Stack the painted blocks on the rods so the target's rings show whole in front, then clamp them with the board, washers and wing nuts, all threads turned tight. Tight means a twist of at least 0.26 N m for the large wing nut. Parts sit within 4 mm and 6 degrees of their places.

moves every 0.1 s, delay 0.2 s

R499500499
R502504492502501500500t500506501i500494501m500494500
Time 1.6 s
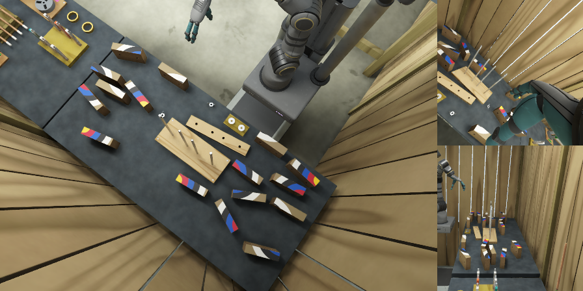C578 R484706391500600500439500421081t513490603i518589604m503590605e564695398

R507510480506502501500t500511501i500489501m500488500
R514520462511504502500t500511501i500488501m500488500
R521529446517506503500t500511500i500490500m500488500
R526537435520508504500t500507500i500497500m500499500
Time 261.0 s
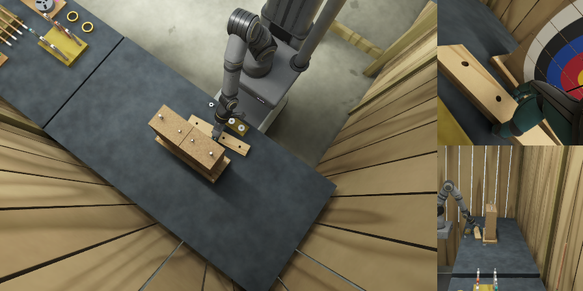C578 R498819330500600500451500413053t513506605i518572605m504573606e517705393

Rt500504500i500498500m500499500
Rt500513499i500492499m500497499
Rt501523497i499487498m500494498
Rt501523497i499487499
Rt501524496i499485498m500491498
R500498500
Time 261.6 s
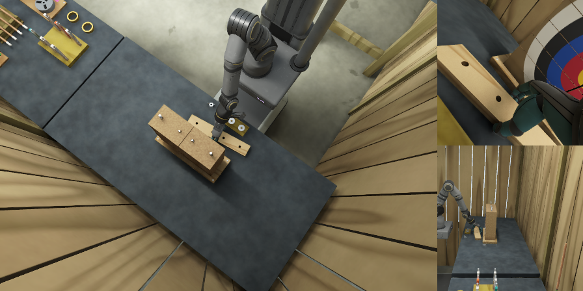C578 R498819330500600500451500413049t513509605i517570605m504570605e517705393

R500492502
R501482504501500499500i500485498
R503464511503500498500
R506448518505500496500
R505433520506501496500
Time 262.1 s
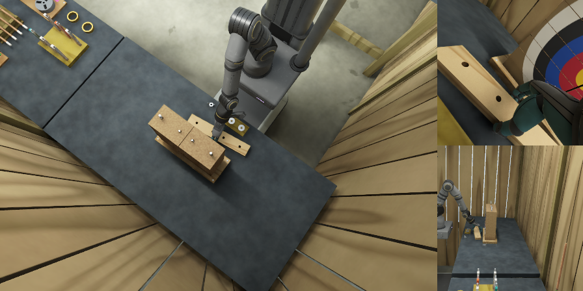C578 R498816330500600500451500413049t513509605i517570605m504570605e522703396

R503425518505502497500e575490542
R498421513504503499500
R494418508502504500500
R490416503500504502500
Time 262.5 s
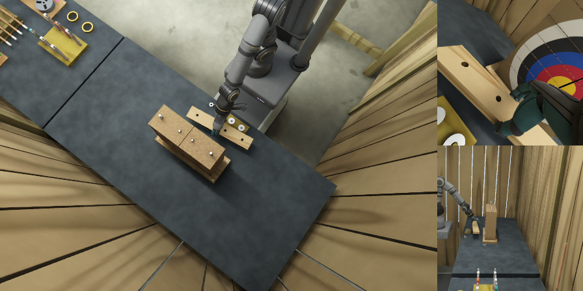C578 R499794336504600506450507413049t513509605i518570605m504570605e545698408

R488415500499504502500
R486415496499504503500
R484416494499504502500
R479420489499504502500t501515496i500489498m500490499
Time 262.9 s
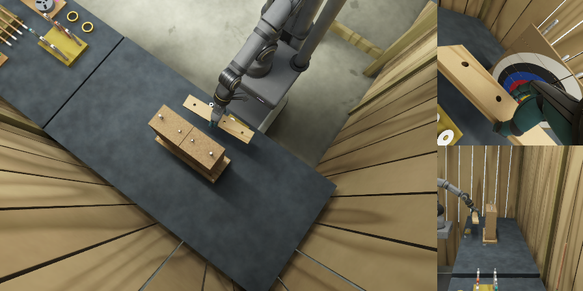C578 R496768337502600505447505416028t513522603i517560604m504565604e556700415

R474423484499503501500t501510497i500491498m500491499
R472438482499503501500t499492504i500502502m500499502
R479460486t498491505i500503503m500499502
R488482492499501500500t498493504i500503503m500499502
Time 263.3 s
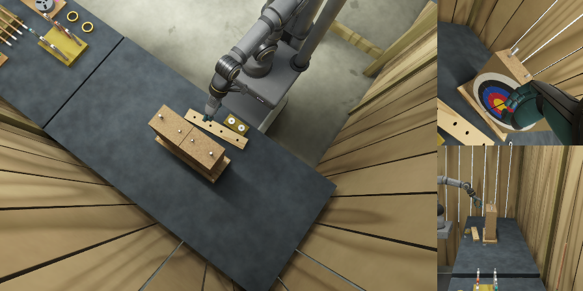C578 R491746333501600504444504417004t514536599i517550602m504555603e553699413

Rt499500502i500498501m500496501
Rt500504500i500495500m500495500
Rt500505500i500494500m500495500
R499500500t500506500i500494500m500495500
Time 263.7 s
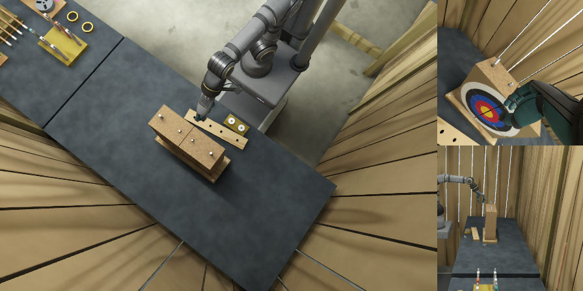C578 R487739331501600503443503418013t512528605i517553606m504555605e550698411

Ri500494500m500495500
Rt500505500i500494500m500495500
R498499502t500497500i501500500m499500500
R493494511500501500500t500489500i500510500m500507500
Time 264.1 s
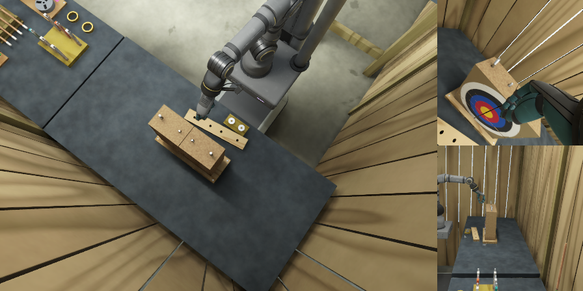C578 R487739331501600503443503418000t513534605i517545606m504548605e550698411

R486487524t500483500i500517500m500514500
R477478541499502500500t500481500i500519500m500516500
R471473553498502500500t500480500i500520499m500517500
R471473554497502500500t500481500i500519499m500519500
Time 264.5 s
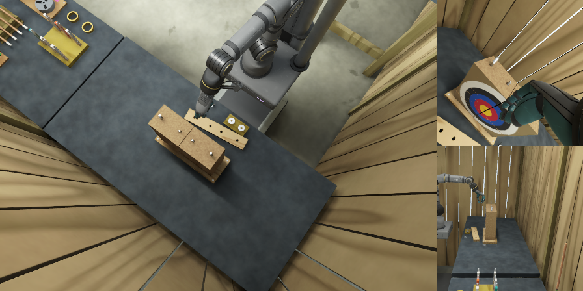C578 R485737334500600503442503418020t513523605i518555607m504556605e552699412

R476478547t500480500i500519499m500520500
R484486531
hold
hold
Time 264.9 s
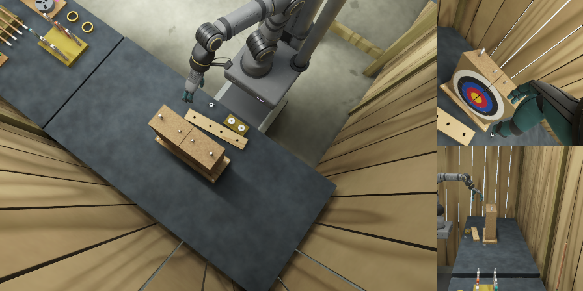C578 R477729350500600500441500419067t512500606i518579606m504579606e554699415

hold
hold
B500501500
B500509500
B500524500
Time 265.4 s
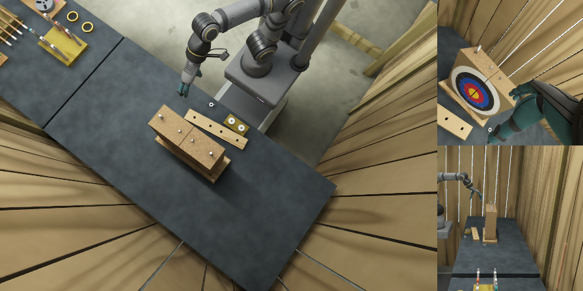C578 R475728353500600500441500419076t512495605i518583606m504584606e554699415

B501541499
B501551499
B501552499
B501544499
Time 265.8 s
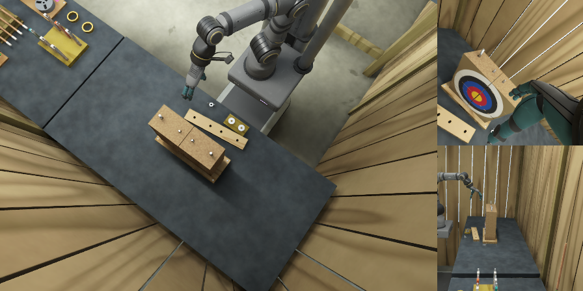C578 R484728347501600500441500420076t512495605i518583606m504584606e564699406

B501529499
hold
hold
hold
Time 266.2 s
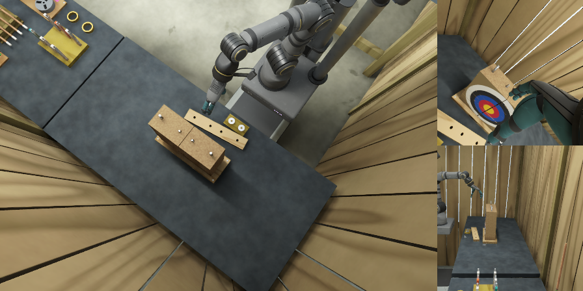C578 R497728336500600500440500420076t512495605i518583606m504584606e574699398

hold
hold
hold
hold
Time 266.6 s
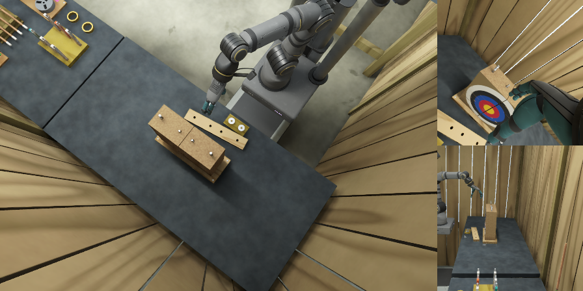C578 R496728337500600500440500420076t512495605i518583606m504584606e574699399

R498513500499498500500
R496528500497496499500
R494550500495494499500
R492565501494493499500
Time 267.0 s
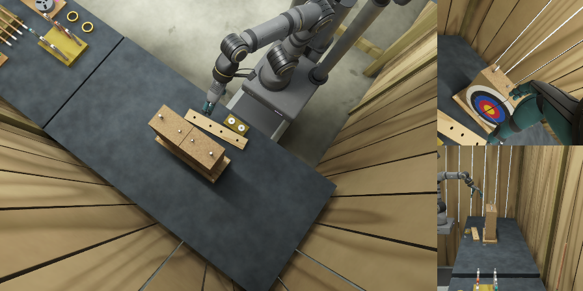C578 R496731337501600499442500419076t512495605i518583606m504584606e574699399

R493576501494492500500
R494580501494493500500
R496581501495494500500
R498581501496495501500
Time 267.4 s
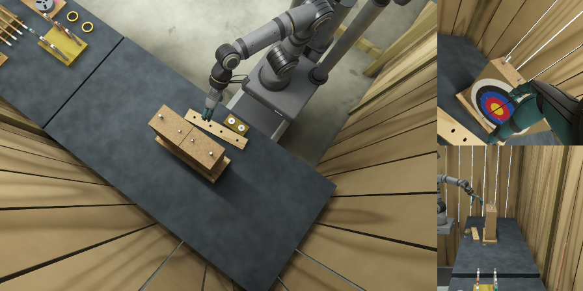C578 R493755337502600492449494414076t512495605i518583606m504584606e572699400

R499581501
R501581501500498502500
R502581500503499502500
R504580500505500502500
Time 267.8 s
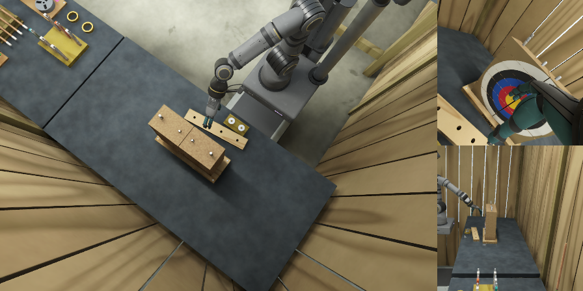C578 R493777337501599489452491413076t512495605i518583606m504584606e564698398

R505577500507501501500
R506572501509501501500
R505559501508501500500
R503545501
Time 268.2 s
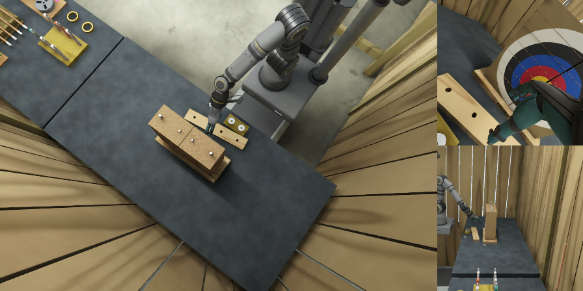C578 R495802337500600495452496412076t512495605i518583606m504584606e551699388

R501527501
R500513500501500500500
hold
hold
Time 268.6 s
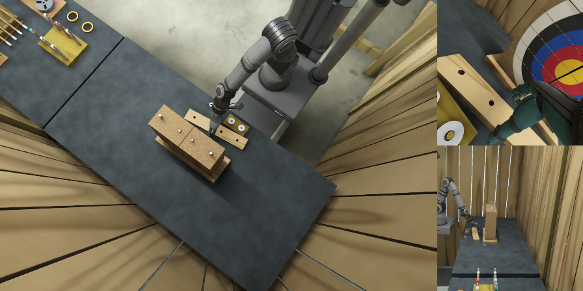C578 R495813337500600500452500412076t512495605i518583606m504584606e544702382

hold
R499508499t500503500i500496500m500496500
R498515499
R498519499t500503500m500496500
R498516499t500503500i500497500m500496500
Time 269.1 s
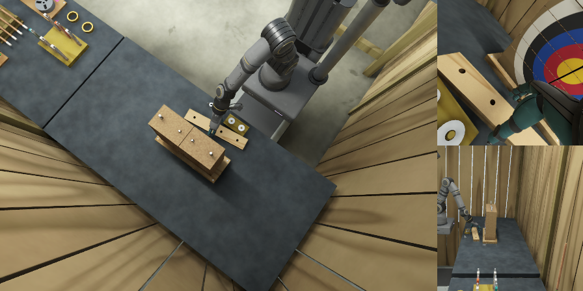C578 R495814337500600500452500412072t513497605i518581606m504582606e543702381

R499510500i500497500m500496500
R499505500500501501500t500503500i500497500m500495500
Ri500497500m500495500
Rt500502500i500497500m500495500
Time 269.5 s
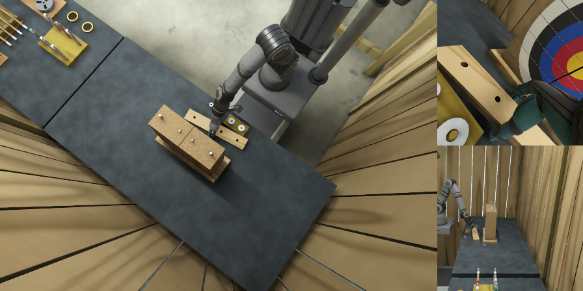C578 R495819337500600500452500412064t513500605i518577606m504577606e540704377

Rt500502500i500497500m500495500
Ri500497500m500495500
Rt500502500i500496500m500495500
Rm500500499
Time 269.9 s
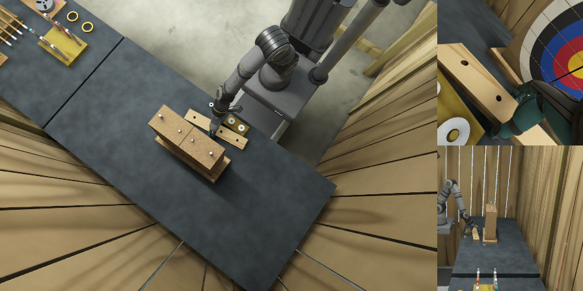C578 R495819337500600500451500413057t513503605i518573606m504571606e540704377

Rt500502500i500496500m500501500
Ri500496500
Ri500496499
Rt500498500i500500499m500499500
R500499500t500507500i500496499m500496499
